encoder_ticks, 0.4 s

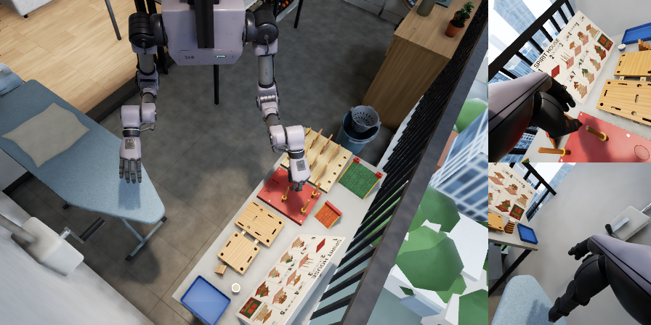R joints -20 8 135 0 -55 1, 418 -301 260, 39 -10 -91, 92 9 39, 96, tips 15 -12 123, 26 105 124, 5 106 125, -16 106 122, -40 102 103. L joints 5 8 111 0 -78 12, 501 323 210, 4 0 -100, -98 -17 -4, 22, tips 15 -28 124, 22 -66 126, 5 -66 126, -11 -40 66, -27 -38 60. Torso joints 619. Base. Camera 1084 -16 1381, -51 11 -85, 11 99 6
1818,2141,3584,2047,1425,2055,96,15,-12,123,26,105,124,5,106,125,-16,106,122,-40,102,103,2104,2134,3316,2052,1163,2183,22,15,-28,124,22,-66,126,5,-66,126,-11,-40,66,-27,-38,60,619,0,0,2048

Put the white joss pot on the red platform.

1819,2141,3584,2046,1424,2054,96,15,-12,123,26,105,124,5,106,125,-16,106,122,-40,102,103,2103,2135,3317,2053,1163,2184,22,16,-29,124,22,-66,126,5,-66,126,-11,-40,67,-27,-38,60,619,71,-8,1904
